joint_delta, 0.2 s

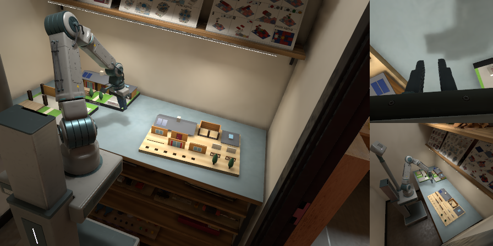R joints -50 31 -46 120 21 33 13, 504 55 115, 13 -17 -98, 35 93 -11, 21. Torso joints 546. Base. Camera -572 -520 854, 82 17 -55, 29 -94 15

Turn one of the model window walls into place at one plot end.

R521506478512517493535500 B500500500
